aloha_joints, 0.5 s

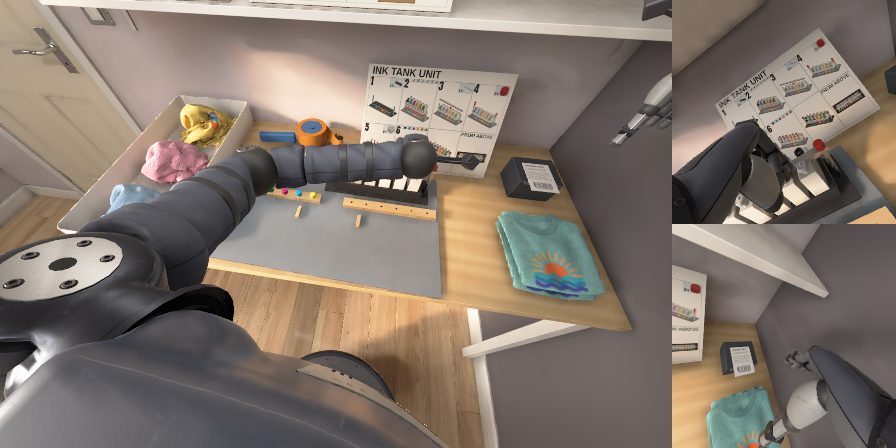R joints 98 34 -81 71 -122 87 -118, 702 -261 340, 0 0 -100, 89 -46 0, 96, tips 15 -12 123, 21 106 124, 4 106 125, -13 107 122, -28 104 102. L joints 63 22 -74 89 11 -80 84, 669 76 140, 31 -1 -95, -91 -28 -30, 0, tips 21 -44 80, 18 -46 124, 6 -43 75, -10 -40 66, -22 -38 60. Torso joints 718. Base. Head 27 56. Camera 116 31 618, 50 26 -83, 46 -89 0
[1.093, 0.384, -1.296, 1.561, 0.201, -1.392, 1.469, 0.00, 0.021, -0.044, 0.080, 0.018, -0.046, 0.124, 0.006, -0.043, 0.075, -0.010, -0.040, 0.066, -0.022, -0.038, 0.060, 1.702, 0.596, -1.416, 1.247, -2.121, 1.523, -2.064, 1.00, 0.015, -0.012, 0.123, 0.021, 0.106, 0.124, 0.004, 0.106, 0.125, -0.013, 0.107, 0.122, -0.028, 0.104, 0.102, 0.718, 0.000, 0.000, 0.000, 0.473, 0.978]

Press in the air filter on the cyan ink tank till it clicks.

[1.070, 0.457, -1.288, 1.618, 0.205, -1.374, 1.467, 0.00, 0.022, -0.045, 0.081, 0.018, -0.047, 0.124, 0.006, -0.043, 0.075, -0.010, -0.040, 0.066, -0.022, -0.038, 0.060, 1.703, 0.596, -1.416, 1.250, -2.121, 1.525, -2.062, 1.00, 0.015, -0.012, 0.123, 0.021, 0.106, 0.124, 0.004, 0.106, 0.125, -0.013, 0.107, 0.122, -0.028, 0.104, 0.102, 0.719, 0.000, 0.000, 0.000, 0.473, 0.978]
